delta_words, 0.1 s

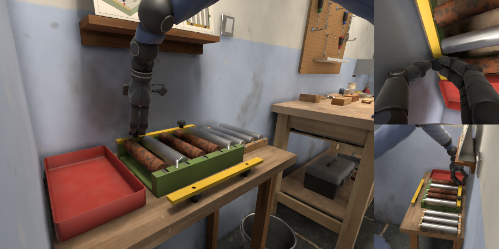R -172 196 639, -20 94 26, 30 32 -90, 16, tips 0 -23 176, 15 16 176, -15 16 176. Base. Camera 298, 1 27 96, 100 -2 0

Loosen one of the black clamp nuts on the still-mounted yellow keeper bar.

R left 1 down 6 near 2 tipaway 1 close 16t500516494i500491497m500491497 B500500500
